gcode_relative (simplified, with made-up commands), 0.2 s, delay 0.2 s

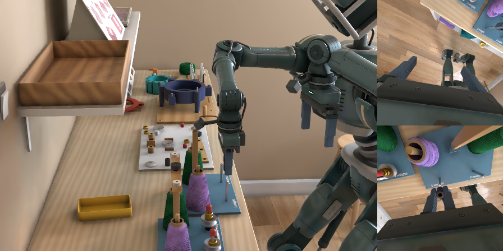R 452 54 115, 1 0 -100, -20 -98 0, 16. L 307 286 301, 0 0 -100, 0 -100 0, 110. Base. Camera 962 1451 830, -25 -90 -36, -96 27 0

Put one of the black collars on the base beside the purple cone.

T1 G91 G1 X1.0 Y0.3 Z-5.1 A0.0 B0.0 C0.0 S10.2
